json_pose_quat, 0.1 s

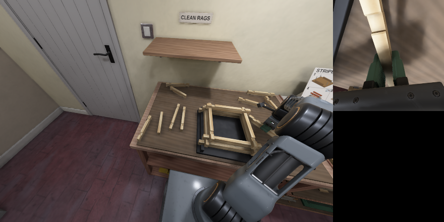R 474 -304 864, 1 0 -100, 69 -72 1, 16. Base. Camera 17 182 1398, 66 13 -74, 20 -98 0
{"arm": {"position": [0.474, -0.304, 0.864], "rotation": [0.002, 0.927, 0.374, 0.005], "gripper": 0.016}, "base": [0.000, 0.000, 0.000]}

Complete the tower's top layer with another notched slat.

{"arm": {"position": [0.473, -0.302, 0.918], "rotation": [0.002, 0.922, 0.386, 0.005], "gripper": 0.000}}
